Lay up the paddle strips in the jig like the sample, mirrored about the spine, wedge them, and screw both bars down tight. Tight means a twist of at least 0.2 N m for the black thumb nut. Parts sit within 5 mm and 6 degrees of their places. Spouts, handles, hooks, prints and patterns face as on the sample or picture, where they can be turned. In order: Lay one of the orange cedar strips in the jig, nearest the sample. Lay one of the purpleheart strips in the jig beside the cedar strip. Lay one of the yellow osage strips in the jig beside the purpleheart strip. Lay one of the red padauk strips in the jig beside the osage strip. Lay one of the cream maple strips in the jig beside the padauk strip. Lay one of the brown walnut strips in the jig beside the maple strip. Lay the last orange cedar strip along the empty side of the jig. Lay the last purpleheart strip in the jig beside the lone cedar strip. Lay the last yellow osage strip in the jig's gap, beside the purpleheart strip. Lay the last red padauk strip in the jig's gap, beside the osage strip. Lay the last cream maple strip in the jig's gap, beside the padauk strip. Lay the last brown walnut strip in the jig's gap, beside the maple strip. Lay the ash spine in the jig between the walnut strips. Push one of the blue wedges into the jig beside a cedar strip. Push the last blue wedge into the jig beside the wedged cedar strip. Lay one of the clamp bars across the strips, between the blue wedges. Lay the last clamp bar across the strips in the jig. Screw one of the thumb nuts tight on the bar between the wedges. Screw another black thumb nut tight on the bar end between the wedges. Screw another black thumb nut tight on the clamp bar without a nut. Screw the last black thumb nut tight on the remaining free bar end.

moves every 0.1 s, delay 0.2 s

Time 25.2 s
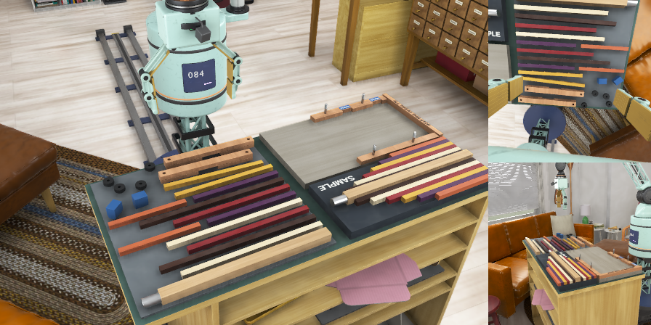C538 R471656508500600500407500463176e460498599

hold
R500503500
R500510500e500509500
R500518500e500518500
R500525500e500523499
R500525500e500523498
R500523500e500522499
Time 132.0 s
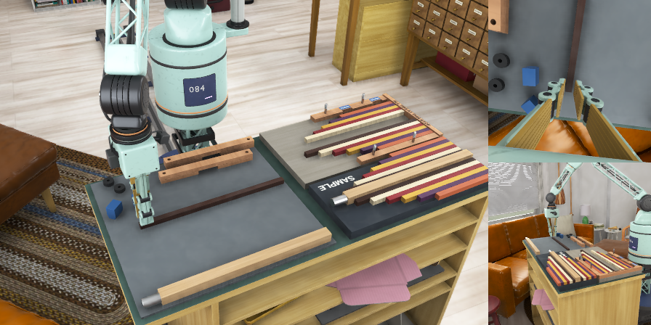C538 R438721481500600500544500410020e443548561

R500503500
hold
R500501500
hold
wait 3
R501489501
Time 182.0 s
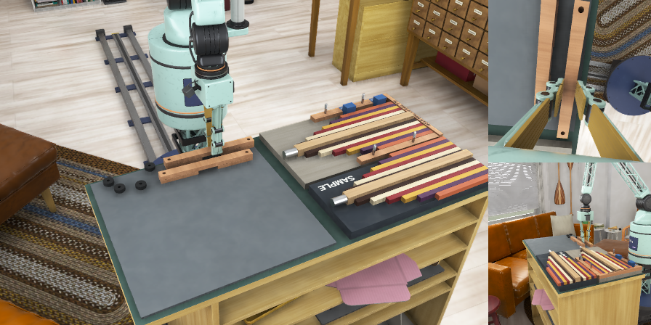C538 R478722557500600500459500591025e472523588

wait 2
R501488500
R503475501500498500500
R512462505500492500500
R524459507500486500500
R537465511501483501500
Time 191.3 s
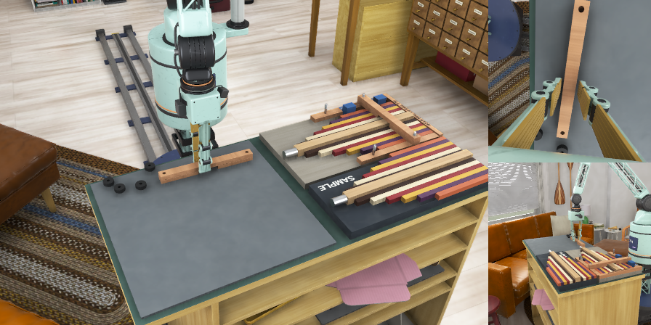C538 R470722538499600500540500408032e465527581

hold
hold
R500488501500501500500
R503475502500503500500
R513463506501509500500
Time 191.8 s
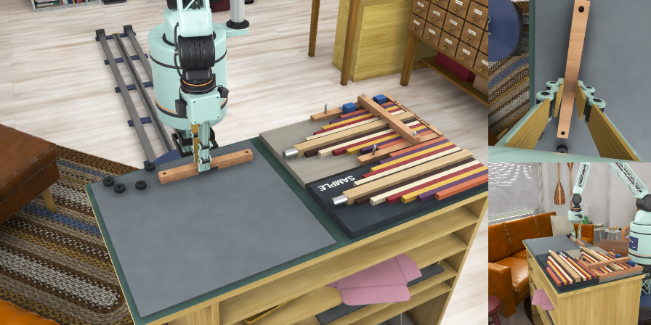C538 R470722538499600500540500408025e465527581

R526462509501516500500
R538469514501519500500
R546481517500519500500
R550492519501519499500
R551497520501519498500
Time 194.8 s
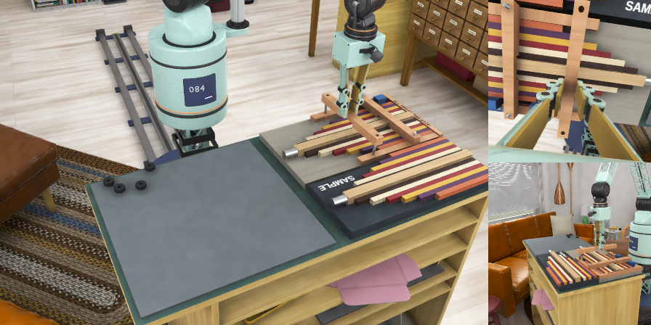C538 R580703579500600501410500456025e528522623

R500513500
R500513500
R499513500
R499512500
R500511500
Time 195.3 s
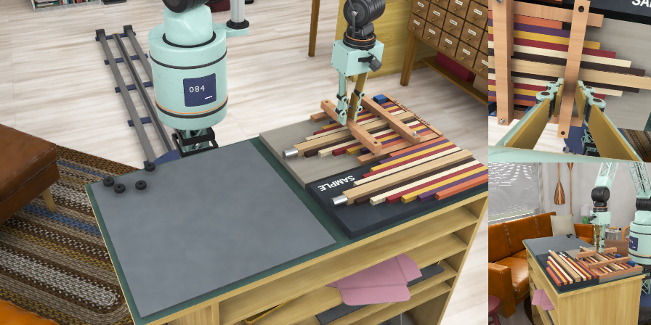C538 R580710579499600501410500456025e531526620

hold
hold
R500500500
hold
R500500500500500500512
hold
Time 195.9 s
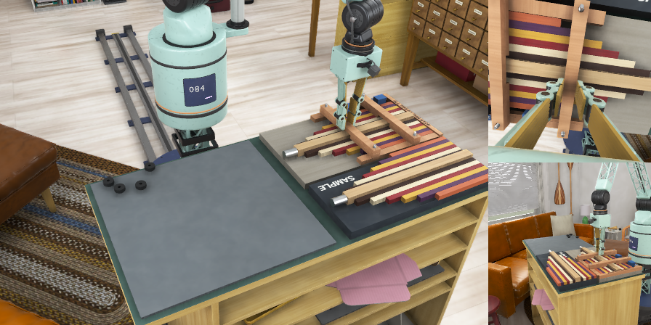C538 R580714579500600501410500456025e533528618

hold
hold
hold
hold
R499489499
R495479498
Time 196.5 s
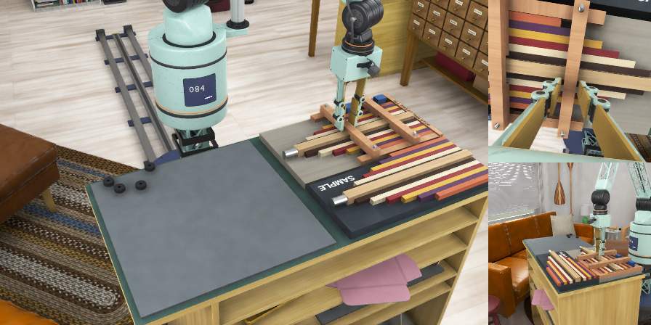C538 R580714579500600501410500456037e533528618

R480479495500496500500
R465488490500493501504
R453494485500491500500
R447497485500490500500
R445500485500489501500
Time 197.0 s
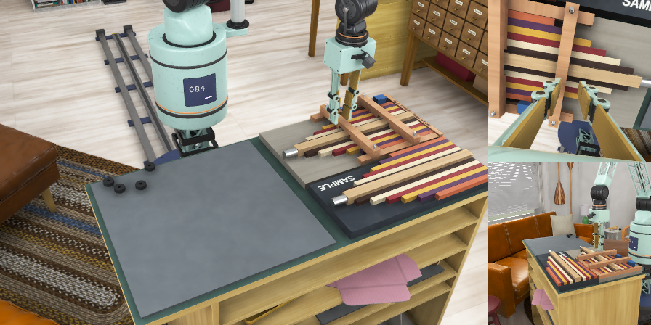C538 R572707577500600500413500451037e525522620

R446500485500489502500
R446500484500490502500
R446500485500490502500
R446500485500490502500
R446500485500489502500
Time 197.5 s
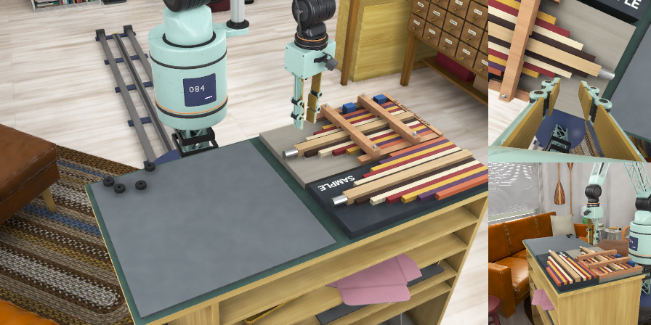C538 R543706569501600501424501435041e508517613

R446501484499489502500
R445501485499490502500
R445500484499490502500
R446499485499489502500
R446500485500489503500
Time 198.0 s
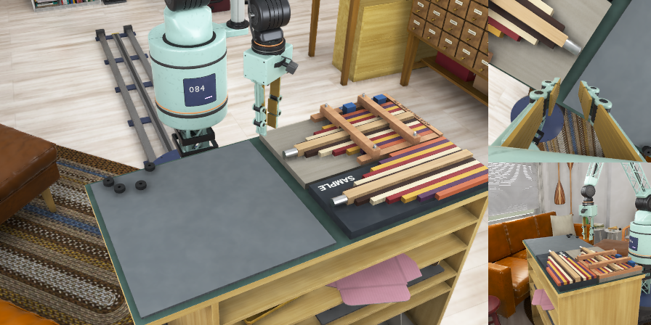C538 R514706561502600501438502422041e491515606

R445500484500490503500
R446501484499490502500
R445500485499489502500
R446500485499489503500
R446501484500490503500
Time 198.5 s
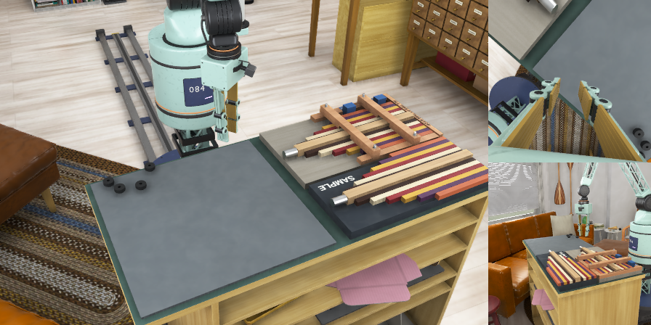C538 R485706553502600501455501411041e472514601

R446501484500490502500
R445501484499490502500
R446500485499490503500
R447502484499490503500
R449510484499489502500
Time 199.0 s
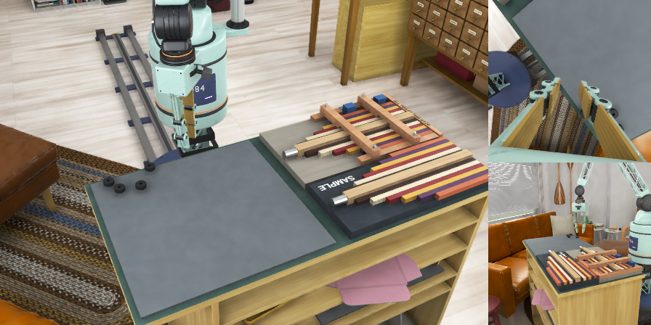C538 R456706546502600501473501404041e453515596

R455519487500490502500
R471525492500492503500
R486524497499495503500
R496515499
R499505500499499502500
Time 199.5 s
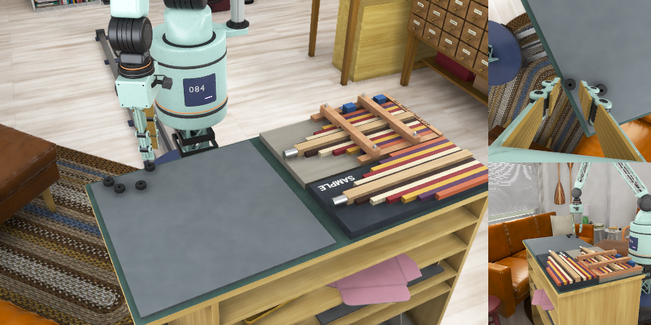C538 R433712539502600501491501400041e438521589

hold
hold
R500510500
R500518500
R500519499
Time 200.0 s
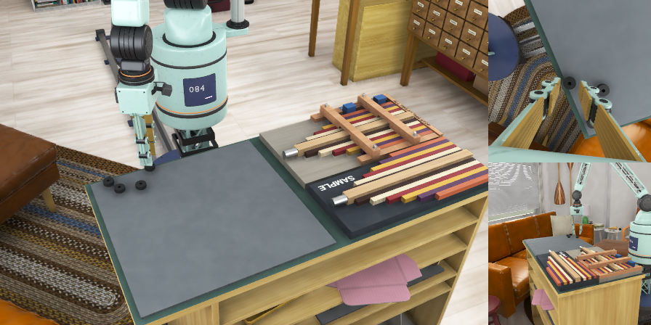C538 R432716539500600500493500400041e437523586

R500513500500500500479
R500507500
R500503500
hold
R500501500
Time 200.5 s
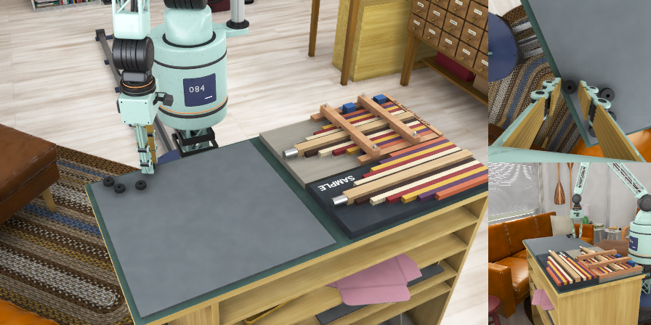C538 R432724539500600500493500400032e437528580

hold
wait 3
R501488500
R504475500500498500500
R515463503500491500500
R528462504500484500500
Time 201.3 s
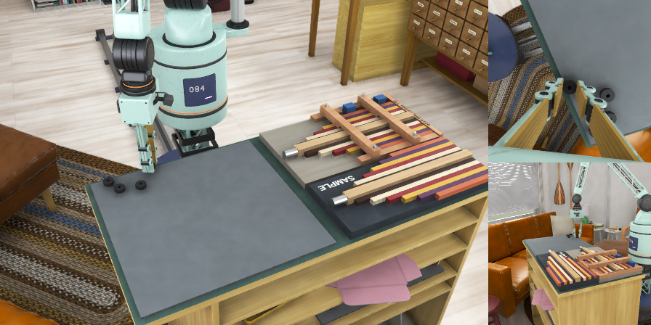C538 R432722539500600500493500400028e437527581

R543469507501481500500
R551481508501481500500
R556492508501481499500
R557497509501480498500
R557501509501480498500
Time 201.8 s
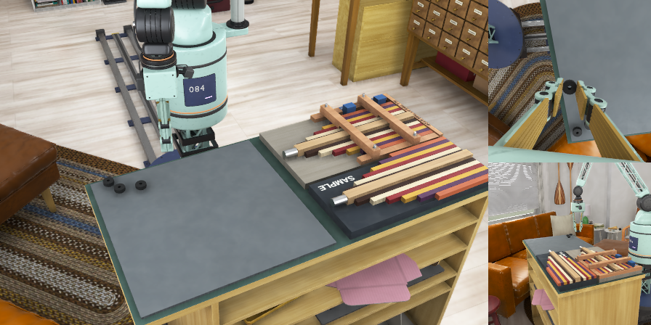C538 R449706541498600499520500402028e450516595

R556501510501481498500
R557501510501481498500
R557501509501481498500
R557501509501480498500
R556501509501481497500
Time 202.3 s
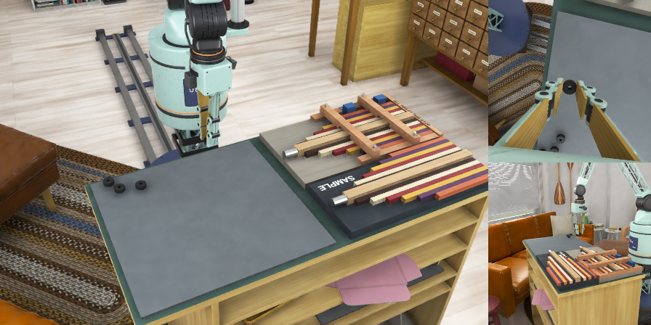C538 R479705546497600499553501415028e469515598

R557501509501481497500
R558501509501481497500
R557501509501481498500
R557501509501480498500
R558502509501480498500
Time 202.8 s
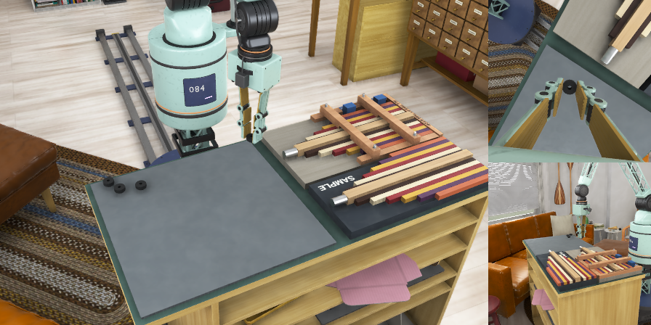C538 R509705550498600499580501439028e488517602

R557501509501481498500
R557501509501481497500
R558502509501480497500
R558502509501480498500
R558501509500481498500
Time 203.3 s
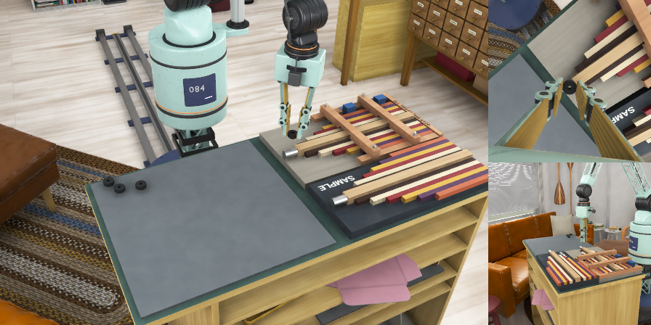C538 R539705554498600500596502471028e506520606

R557501509500481498500
R557502509501481498500
R557501509501481498500
R557501509501480498500
R557501509500480497500
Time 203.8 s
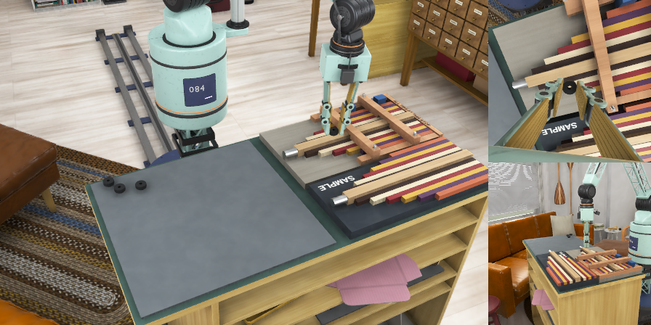C538 R569705558498600500600502507028e523526610

R558502509500481497500
R557502509500481498500
R558502509500481498500
R558502509500481498500
R555501508500481498500
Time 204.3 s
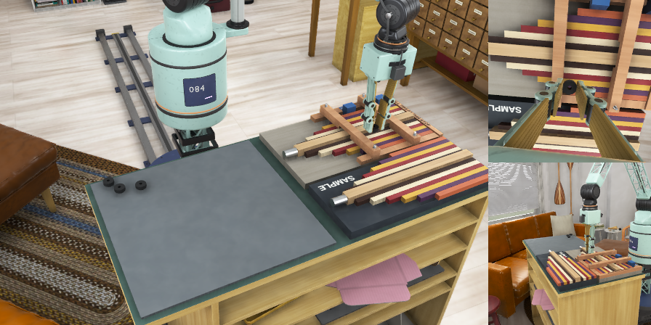C538 R599705563498600500591502542028e539534615

R545501506500485498500
R531502505501490498500
R516501502
hold
R500501500500500498500
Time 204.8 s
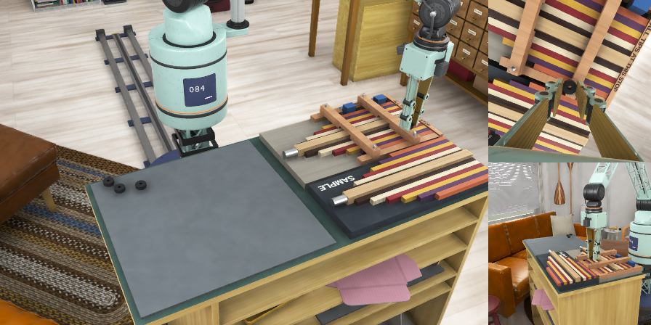C538 R625705566498600500575502567028e552544618

hold
hold
R504502495
R509504491500500501500
R508506492
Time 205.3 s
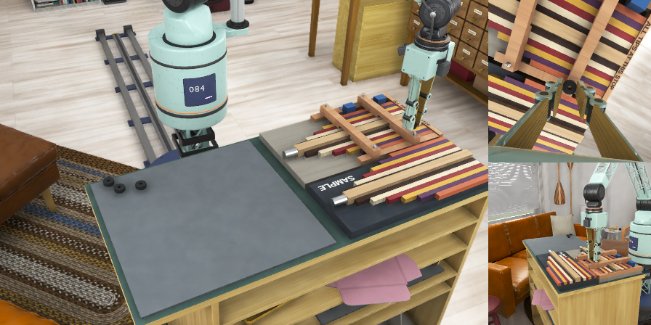C538 R626705567500600500574500567028e552544618

R504506496
R501507499
R500509500
R500505500
hold
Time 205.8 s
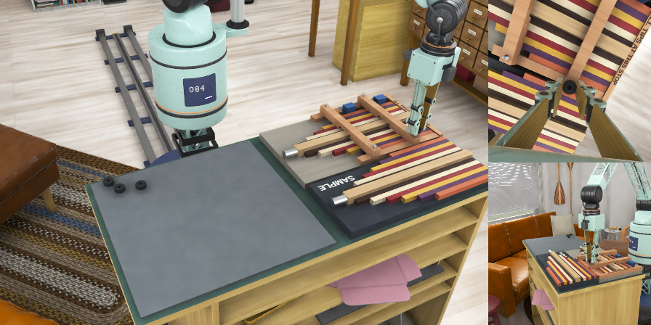C538 R629708564499600500574500567028e555548615

hold
R500503500499517500500
R500503500499535500500
R500503500500542500500
R500503500500542500500
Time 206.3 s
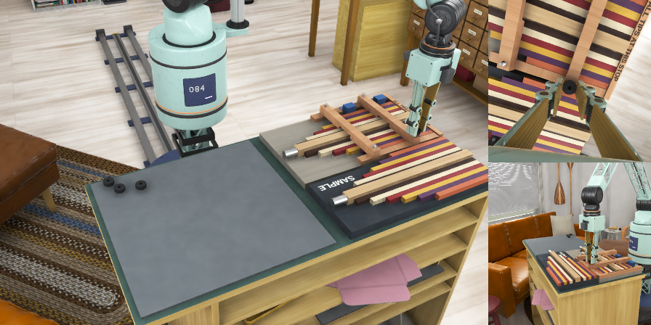C538 R629709564499600500584501554028e555548615

R500503500500542500500
R500503500499542500500
R499503500500543500500
R499503500500542500500
R499503500500542500500
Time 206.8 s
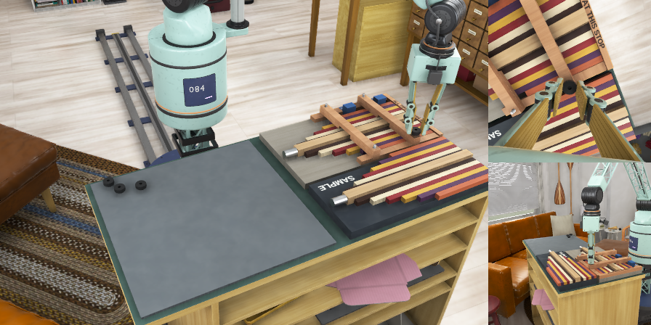C538 R629709564499600500598500479028e555548616

R499503500500543500500
R499503500500542500500
R499503500500542500500
R499502500500542500500
R499502500500542500500
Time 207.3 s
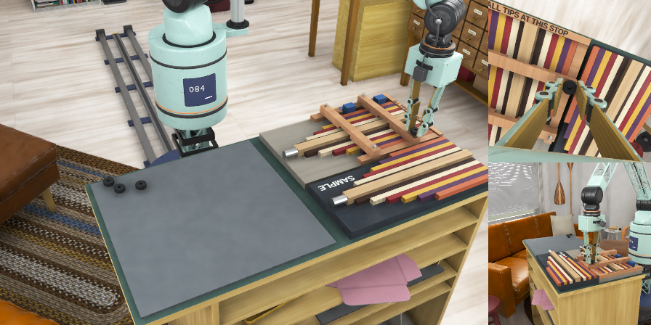C538 R629709564500600500555500416028e555548615

R499502500500542501500
R499502500500543501500
R499502500499543500500
R499502500499543500500
R499502500500542501500
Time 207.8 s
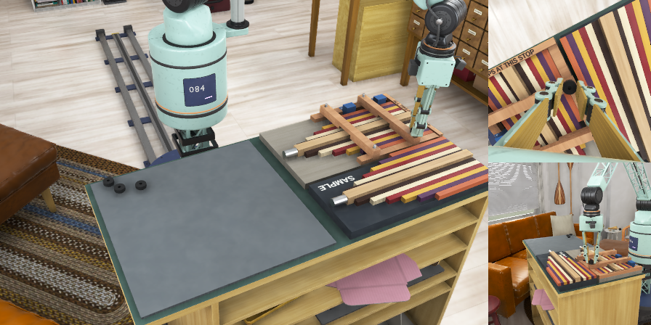C538 R629709564500600500480500402028e555549615

R499502500500542501500
R499502501500543500500
R499502501499543500500
R499502501500542501500
R499502501500542500500
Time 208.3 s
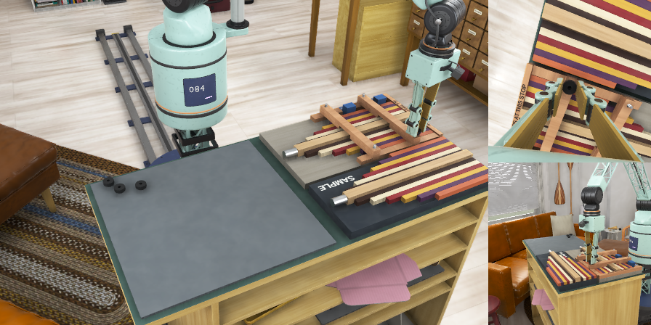C538 R629709564500600500416500445028e555548615

R499502500500542500500
R499501501500542500500
R499501501501542500500
R499501501500542500500
R500501501500542500500
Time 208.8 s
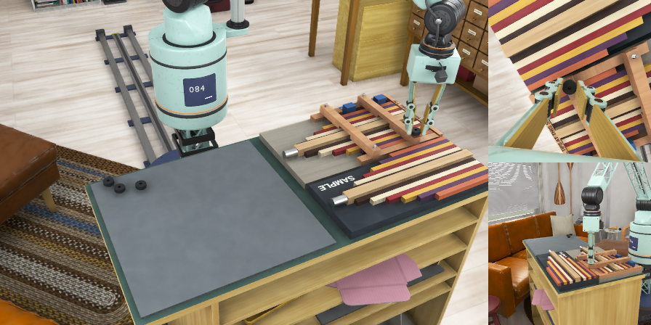C538 R629709564500600499402500520028e555548616

R500501501500542500500
R500501500500542500500
R500501500500543500500
R500501500500542500500
R500501501500542500500
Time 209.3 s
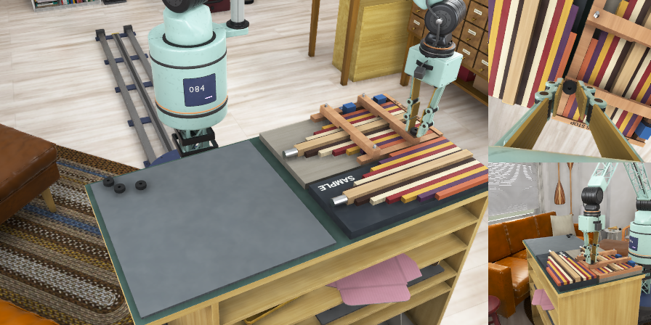C538 R629709564499600500445500583028e555548616

R500501501500542500500
R500501500500542500500
R500501500499542500500
R500501500499532500510
R500501500499514500507
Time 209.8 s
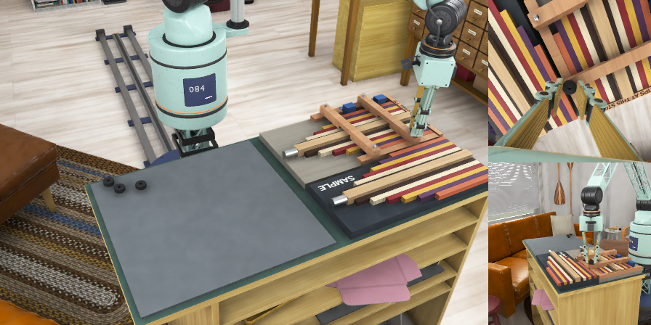C538 R629709564499600500520500598028e555549615

R500501500500493500500
R500500501500473500500
R500499500500462500500
R500499500500459500500
R500500500500459500500
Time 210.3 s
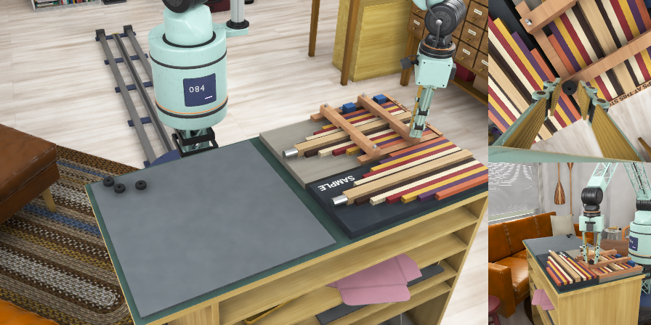C538 R629709564499600500516500599035e555549615

R500500500500459500500
R500500500501458500500
R500500500501459500500
R500500500500459500500
R500500500500459500500
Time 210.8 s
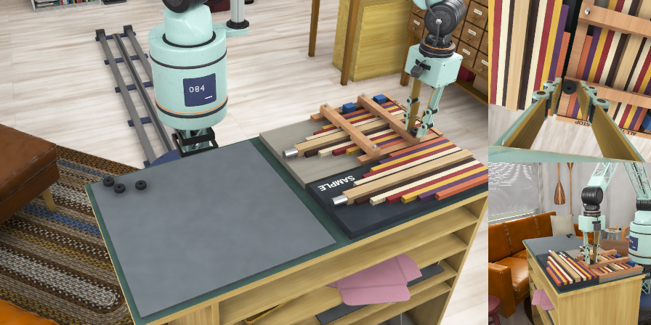C538 R629709564499600500442500581035e555548616

R500500500500459500500
R500500500500459500500
R500500500500459500500
R500500500500459500500
R500501500501459501500
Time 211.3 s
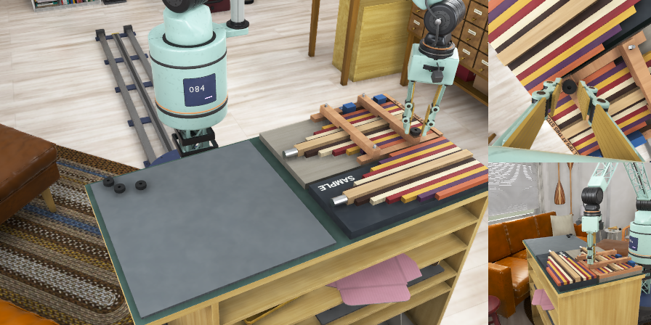C538 R629709564500600500402500518035e555548616

R500500500501459501500
R500500499500459500500
R500500500500459500500
R500500500500459500500
R500500500500459500500
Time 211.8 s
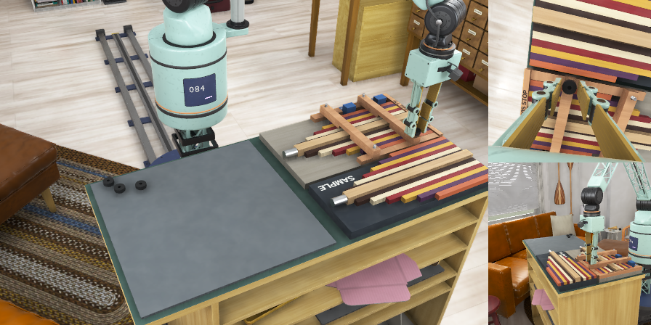C538 R629709564499600500417499444035e555549615

R499499500500459500500
R500500500501459500500
R500501500501459500500
R500500500500459500500
R500499500500459500500
